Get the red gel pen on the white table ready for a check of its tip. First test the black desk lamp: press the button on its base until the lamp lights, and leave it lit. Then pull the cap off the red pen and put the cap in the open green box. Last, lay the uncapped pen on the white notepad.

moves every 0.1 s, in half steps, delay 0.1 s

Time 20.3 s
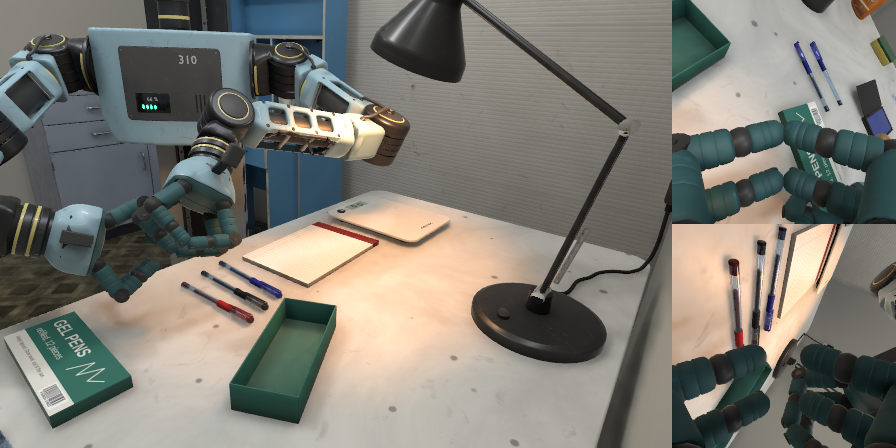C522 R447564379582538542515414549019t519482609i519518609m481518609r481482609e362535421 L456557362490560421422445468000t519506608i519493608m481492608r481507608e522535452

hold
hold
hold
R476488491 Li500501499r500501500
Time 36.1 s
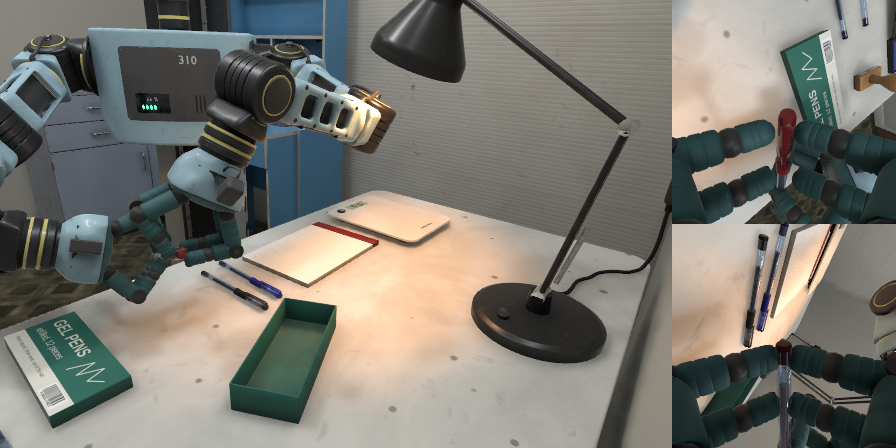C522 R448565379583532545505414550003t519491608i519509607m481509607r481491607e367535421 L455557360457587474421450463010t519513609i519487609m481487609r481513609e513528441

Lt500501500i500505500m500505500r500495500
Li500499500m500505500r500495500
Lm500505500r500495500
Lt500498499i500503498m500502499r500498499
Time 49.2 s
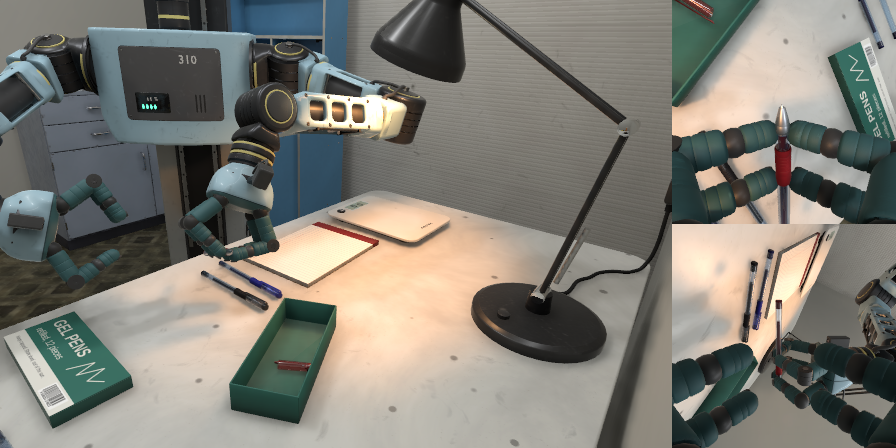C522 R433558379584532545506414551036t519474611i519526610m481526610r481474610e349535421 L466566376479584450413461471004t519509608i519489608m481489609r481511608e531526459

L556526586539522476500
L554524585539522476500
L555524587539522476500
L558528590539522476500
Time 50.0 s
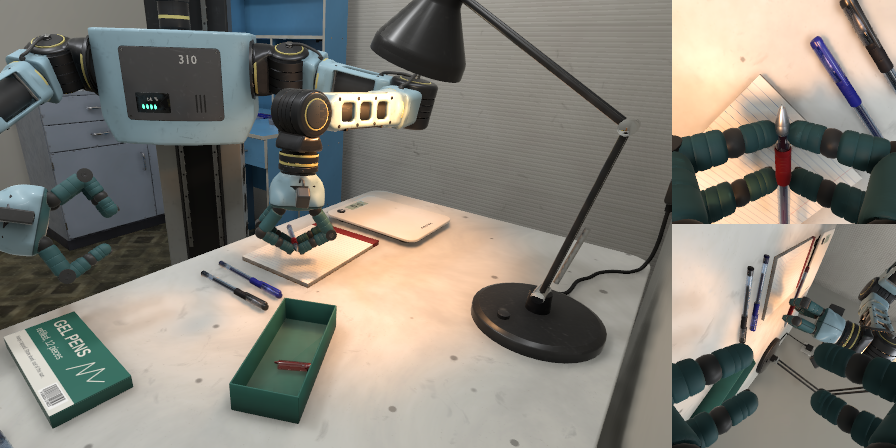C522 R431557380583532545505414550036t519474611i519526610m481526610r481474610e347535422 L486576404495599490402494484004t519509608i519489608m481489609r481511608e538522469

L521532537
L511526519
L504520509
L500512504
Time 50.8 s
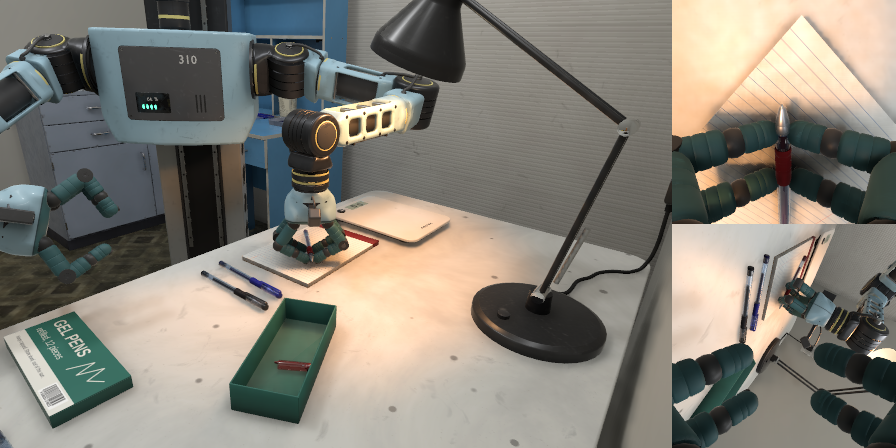C522 R431557380583532545505414550036t519474611i519526610m481526610r481474610e348535422 L492584414500600500401500488004t519509609i519489608m481489608r481511609e539522474

hold
hold
R496500502
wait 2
R498498501
hold
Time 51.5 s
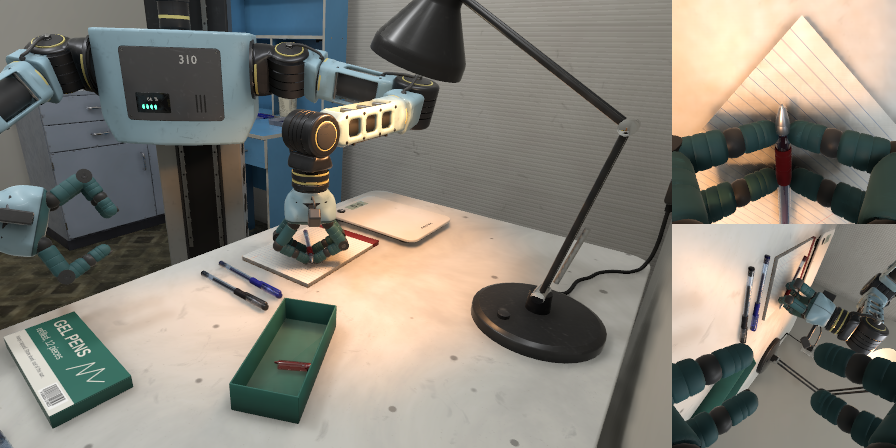C522 R431557379583532545505414550036t519474611i519526610m481526610r481474610e348535422 L492584414500600500401500488004t519509609i519489609m481489608r481511609e539522474

hold
hold
L498502501t500499500i500502499m500502499r500498499
Lt500501500i500500499m500501500r500500499
L499502503t500502500i500498500m500498500r500502500
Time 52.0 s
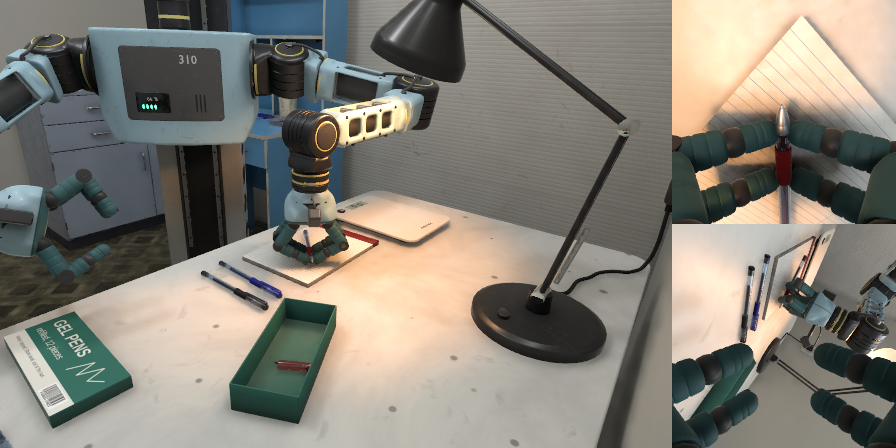C522 R431557379583532545505414550036t519474611i519526610m481526610r481474610e348535422 L492584414500600500401500488004t519509609i519489609m481489609r481511609e539522474

Lt500504500i500496500m500496500r500504500
L499500503t500511500i500489500m500489500r500510500
L498498501t500518502i500483503m500483503r500517503
L498486501t500514503i500487503m500487503r500513503
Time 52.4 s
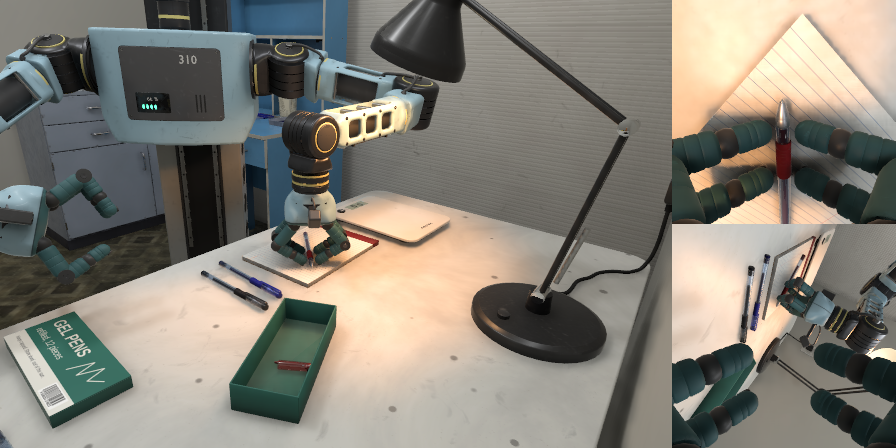C522 R431557379583532545505414550036t519474611i519526610m481526610r481474610e348535422 L492585414500600500401500488018t519517609i519483609m481483609r481517609e539523474

L496470502r500511503
L490444502
L482424504r500501500
L473414503
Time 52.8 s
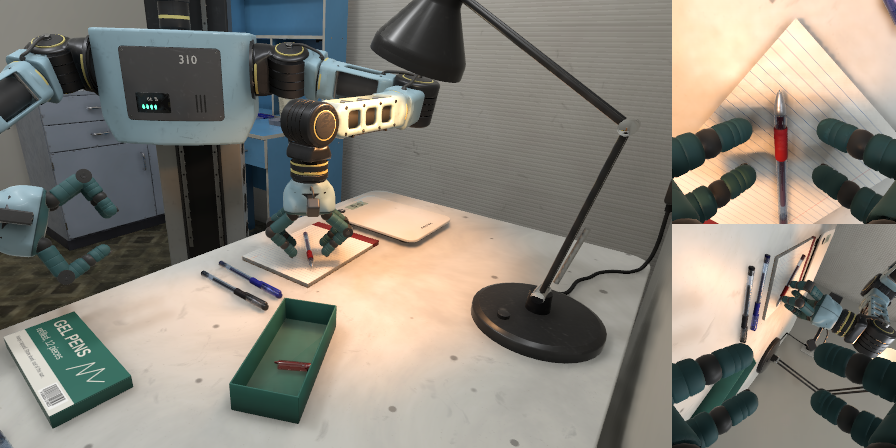C522 R431557379583532545505414550036t519474611i519526610m481526610r481474610e348535422 L491578414500600499401500488039t519528612i519473612m481473612r481528612e539522474

L465416505
L463430506
L468446506502502499500
L479468503
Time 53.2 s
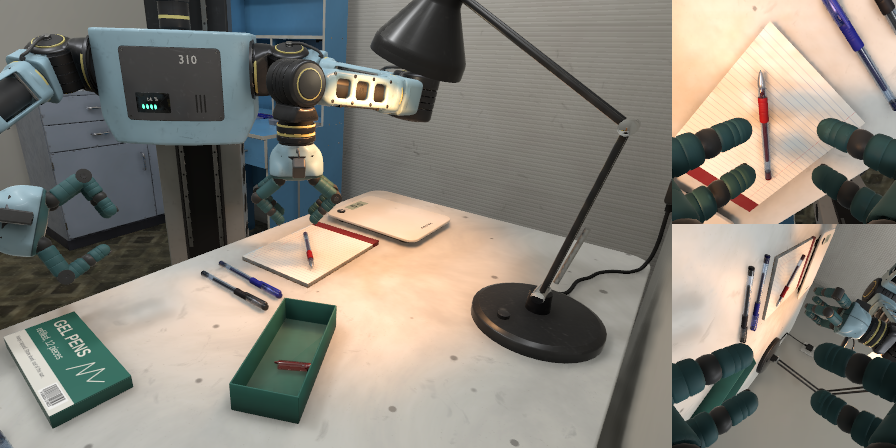C522 R431557379583532545505414550036t519474611i519526610m481526610r481474610e348535422 L485565415500600499401500488039t519528612i519473612m481473612r481528612e538519470

L490484502
hold
hold
hold
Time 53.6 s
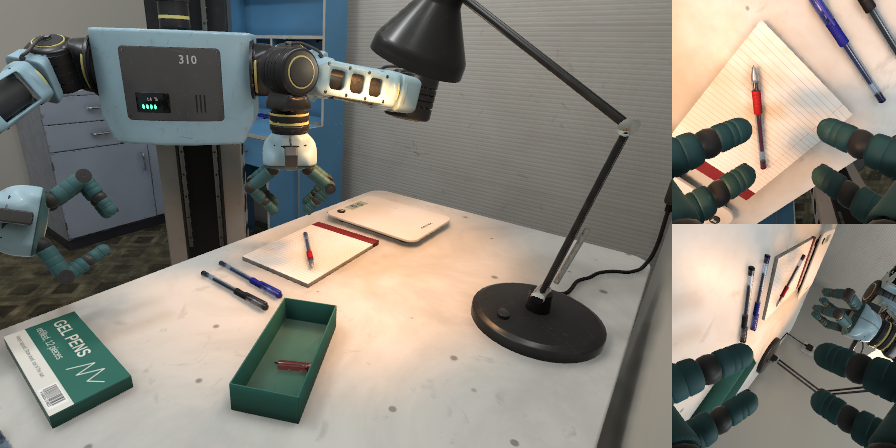C522 R431557379583532545505414550036t519474611i519526610m481526610r481474610e348535422 L484562415501600500401501489039t519528612i519473612m481473612r481527612e537519468

hold
hold
hold
hold
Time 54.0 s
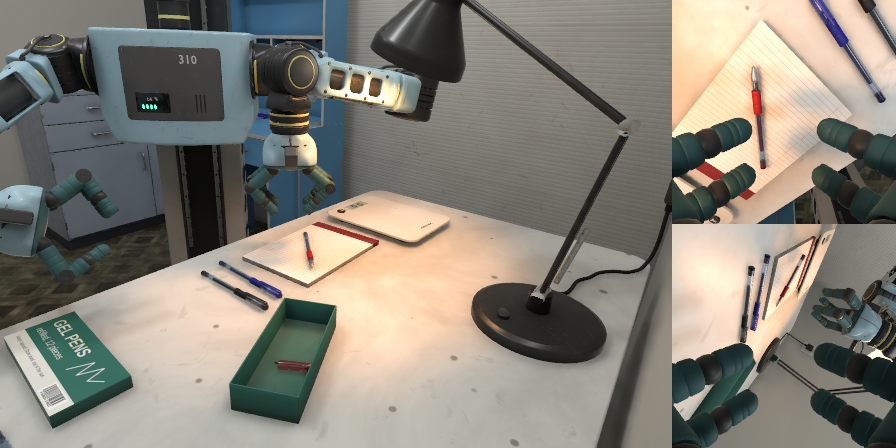C522 R431557379583532545505414550036t519474611i519526610m481526610r481474610e348535422 L484562415500600500401500489039t519528612i519473612m481473612r481527612e537519468

hold
hold
hold
hold
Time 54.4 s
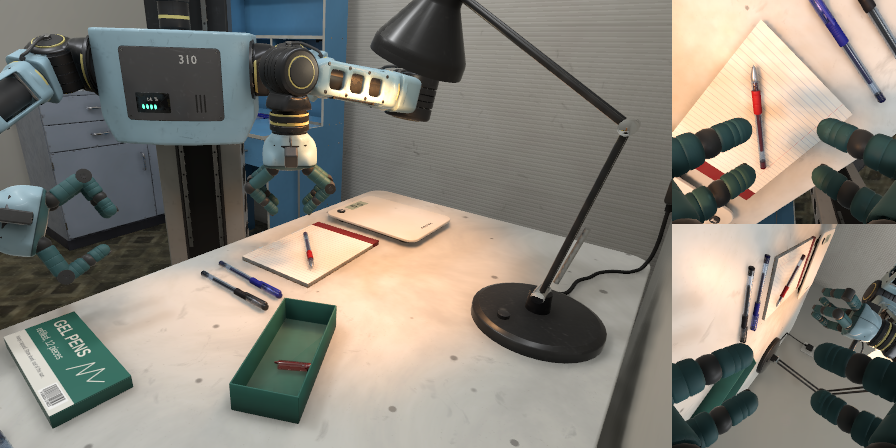C522 R431557379583532545505414550036t519474611i519526610m481526610r481474610e348535422 L484562415500600500401500489039t519528612i519473612m481473612r481527612e537519468

hold
hold
hold
hold
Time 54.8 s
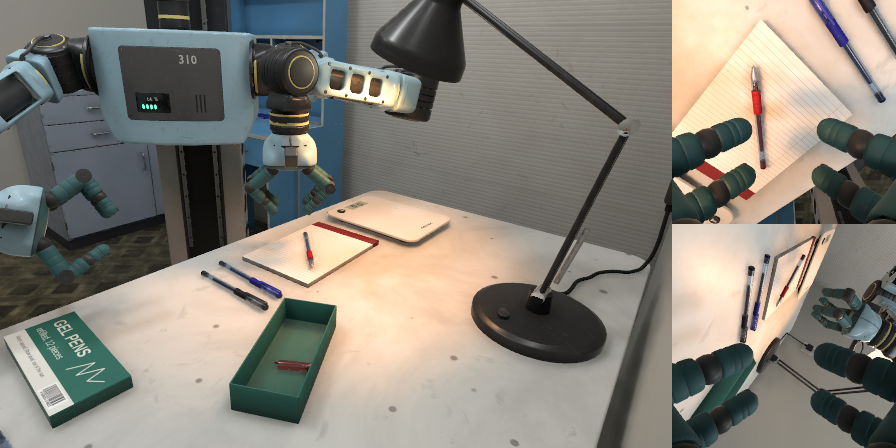C522 R431557379583532545505414550036t519474611i519526610m481526610r481474610e348535422 L484562415500600500401500489039t519528612i519473612m481473612r481527612e537519468

done
